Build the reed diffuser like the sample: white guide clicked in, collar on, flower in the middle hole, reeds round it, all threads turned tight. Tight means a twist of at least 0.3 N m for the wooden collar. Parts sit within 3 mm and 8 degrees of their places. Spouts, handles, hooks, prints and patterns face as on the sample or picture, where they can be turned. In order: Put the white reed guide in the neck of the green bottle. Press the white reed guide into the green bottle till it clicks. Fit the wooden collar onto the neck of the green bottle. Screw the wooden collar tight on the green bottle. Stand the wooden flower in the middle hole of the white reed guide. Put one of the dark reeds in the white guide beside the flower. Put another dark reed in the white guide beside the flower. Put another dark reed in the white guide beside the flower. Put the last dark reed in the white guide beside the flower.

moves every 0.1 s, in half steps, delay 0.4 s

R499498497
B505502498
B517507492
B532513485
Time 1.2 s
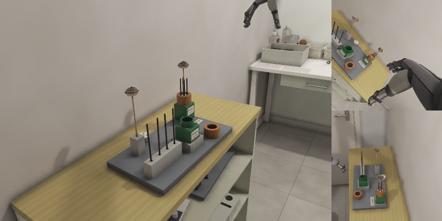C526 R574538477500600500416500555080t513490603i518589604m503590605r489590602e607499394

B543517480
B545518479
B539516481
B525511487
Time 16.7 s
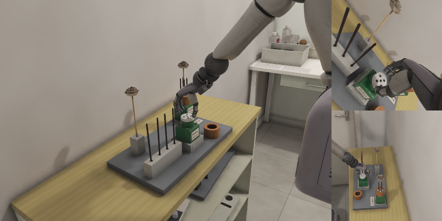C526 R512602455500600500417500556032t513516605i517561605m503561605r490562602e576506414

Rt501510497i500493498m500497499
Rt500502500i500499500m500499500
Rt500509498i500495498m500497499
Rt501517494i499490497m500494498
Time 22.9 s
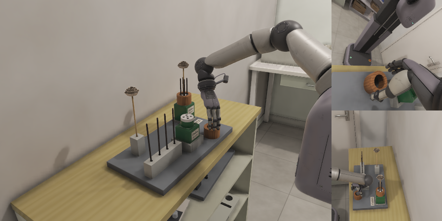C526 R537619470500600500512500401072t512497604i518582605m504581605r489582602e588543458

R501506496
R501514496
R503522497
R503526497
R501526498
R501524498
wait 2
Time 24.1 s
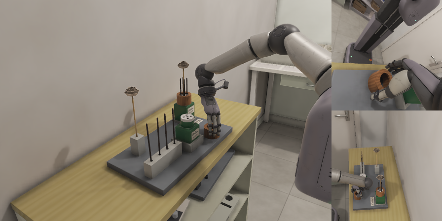C526 R537625470500600500512500401072t512497604i518582605m504581605r489582602e586546459

Rm500495500r500494500
Rt500505500i500495500m500495500r500494500
Rt500505500i500495500m500495500r500494500
Rt500505500i500495500m500495500r500494500
Rt500505500i500495500m500495500r500495500
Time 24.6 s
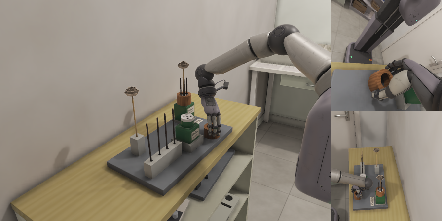C526 R537625470500600500512500401064t513502604i518578605m504578605r490577602e586546459

Rt500499500i500495500m500500499r500495500
Rt500499500i500495500m500501500r500495500
Rt500506500i500499500m500499500r500498500
Rt501517499i499495500m500495500
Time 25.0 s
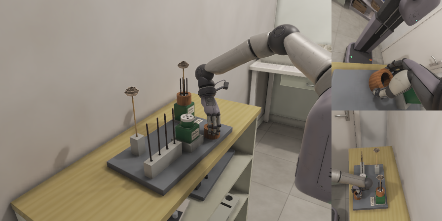C526 R537625470500600500512500401054t513506604i518573605m504573606r490570602e586546459

Rt501526497i499491499m500493499r500498500
Rt501525497i499488499m500493499
Rt500524496i500486498m500491498
Rm500491499r501496500
Rt500524496
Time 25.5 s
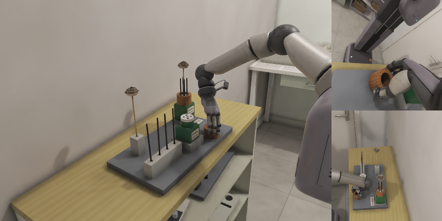C526 R537625470500600500512500401051t513508604i518570605m503572605r489568602e586546459

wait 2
R499482497
R495462494
R485432489
R474408481
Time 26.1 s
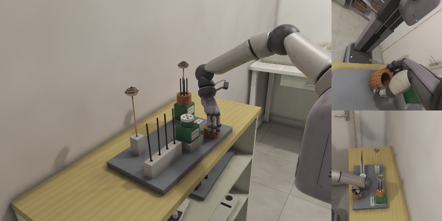C526 R537625470500600500512500401050t513508605i518570605m503572605r490567602e586546459

R462390475
R455384469
R446386464
R437398459
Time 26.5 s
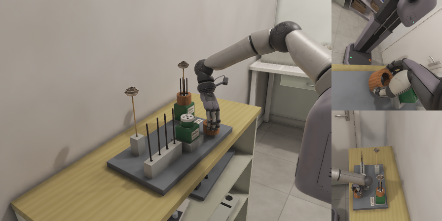C526 R535617469500600500511500401050t513508605i518569605m503572605r490567602e587542458

R423428453
R414460446
R425492453
R448508465t499525496i499488499m501492499r500496499
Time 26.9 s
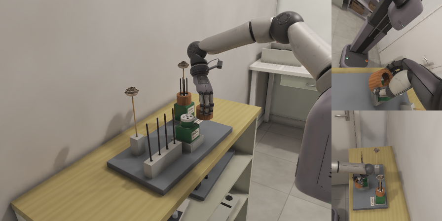C526 R528601465500600500511500401050t513508605i518569605m503572605r490567602e585537455

R473512481
hold
hold
hold
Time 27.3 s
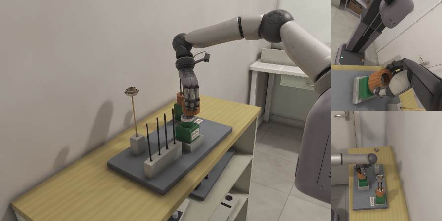C526 R516594457500600500512500401050t513508605i518569605m503572605r490567602e576535450

hold
R499500497
R499504497
R499508497
R501512498
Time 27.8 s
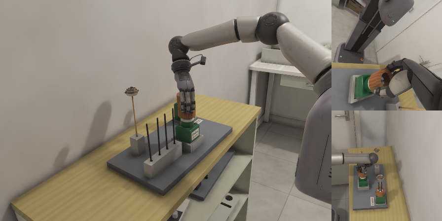C526 R514596456500600500512500401050t513508605i518570605m504572605r489567602e573536450

R501512498
R501514496
R501512496
R501514496
R499512497
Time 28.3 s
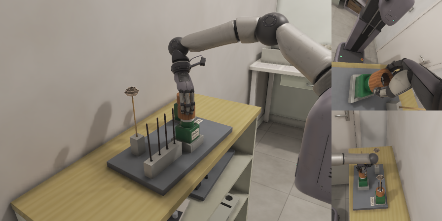C526 R514597456500600500511500401050t513508605i518570605m504572605r489567602e573537450

R499514497
R499512497
R501512496
R501512496
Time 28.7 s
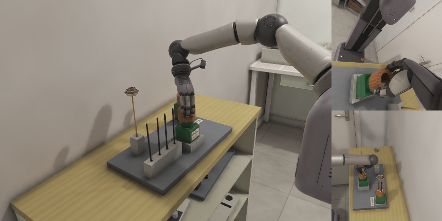C526 R514599456500600500511500401050t513508605i518570605m504572605r489567602e573537450

R501514498
R499512497
hold
hold
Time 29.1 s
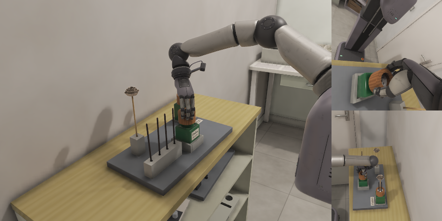C526 R514602456500600500511500401050t513508605i518570605m504572605r489567602e573538450

hold
Re494494494
Re483482482
Re472472468
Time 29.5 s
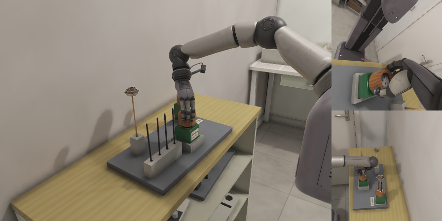C526 R514603456500600500511500401050t513508605i518570605m504572605r489567602e572539451

Re466470460
Re461472456
Re458476453
Re457480451
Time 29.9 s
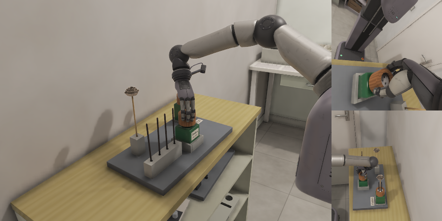C526 R514603456500600500512500401050t513508605i518570605m504572605r489567602e572538450

R499504497501504498500e458484453
R499504497501522498500e477482466
R499504496500546500500
R499504496500578500500
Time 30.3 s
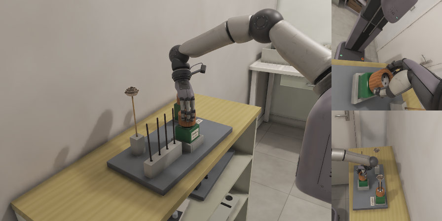C526 R514603456500600500512500401050t513508605i518570605m504572605r489567602e566533443

R498506493500606500500e544444487
R496506492500624500500
R495506494500634500500
R495504494498638499500e547434456
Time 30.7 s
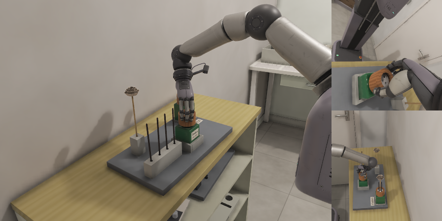C526 R514603456500600500498500400050t513508605i518570605m504572605r489567602e562530437

R495504496498638499500
R495506496499638497500
R494506498499638497500
R496506499499640497500e512460437
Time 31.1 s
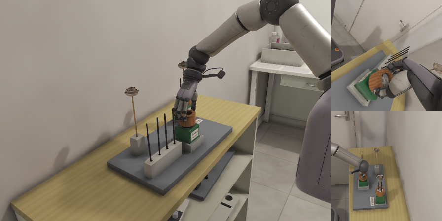C526 R513603455499600500437500422050t512508605i518570605m504572605r489567602e570520435

R496506501500636500500
R497506501501620498500
R499506502501600498500
R499504502500586500500
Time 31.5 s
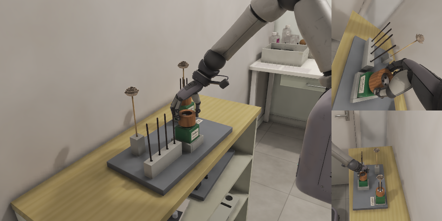C526 R512604454500600500401500485050t512507605i518569605m504572605r489567602e576511426

R499504502500586500500
R501506504500602500500
R501506504498618499500e463512478
R501506504498630499500
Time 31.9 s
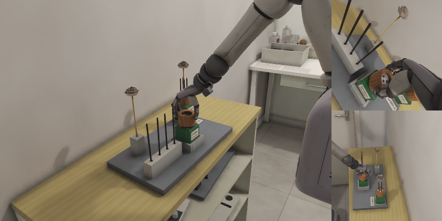C526 R511604454500600500412500547050t512508605i518569605m504572605r489567602e575507417

R501506503498636499500e437530474
R503506503498638499500e437540495
R504506501499630497500
R504506499499610497500e453544529
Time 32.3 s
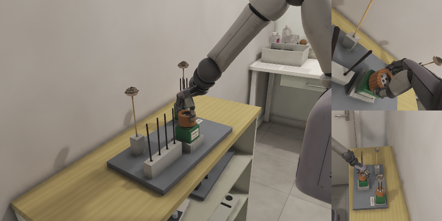C526 R511604455499600500450499587050t512507605i518569605m504572605r489567602e572507413

R505506497499584497500t502525496m499492499r501496500e468538536
R505506497500550500500
R505506497500526500500
hold
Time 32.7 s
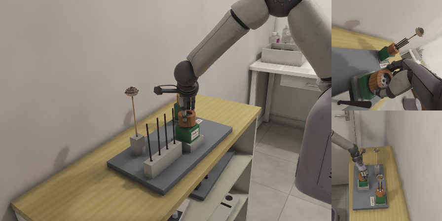C526 R511604456499600500520500598050t512507605i518569605m504572605r489567602e563512411

hold
hold
R501498498500500500500
Rt499525496
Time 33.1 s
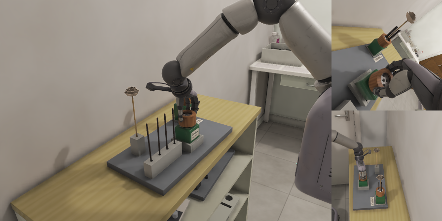C526 R511604456500600500547500588050t514508605i518570605m503572605r490567602e559516415

hold
R501500498
R501498498
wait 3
Rt498525496
hold
Re493500483
Re487500469
R501500496t499513499i500494500m500496500r501498500
R503504497t501500500i500500501m500499500r500499500
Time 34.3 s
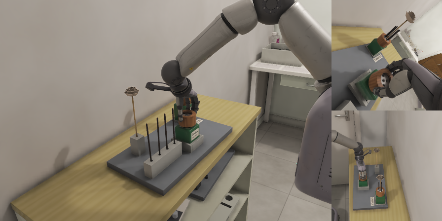C526 R511604456500600500547500588050t513508605i518570605m503572605r490567602e559516415

R504506495t500498500i500501500m500501500r500501500
Rt500497500i500502500m500503500r500503500e503502509
R501504496498488499500t499497500i500503500m500504500r500504500
R499500496500470500500t499494500i500506500m500506500r500510500
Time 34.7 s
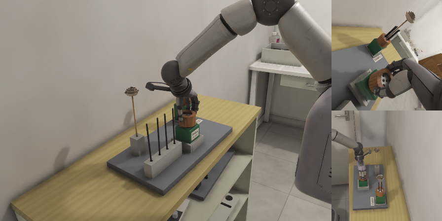C526 R511604456500600500548500588051t513507605i518570606m503572606r490567602e558516412

R499498497500440500500t499496500m500503500
R499496496500408500500
R502498494500384500500e560456504
R501498492500372500500
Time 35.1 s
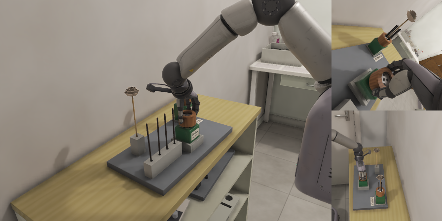C526 R511605456500600500545500589058t513504605i518574606m503576606r489571602e558516412

R503498490500366500500e564464516
R504498489498366499500e566476531
R504500489498374499500t500501500e557484533
R503500490499390502500e524490510
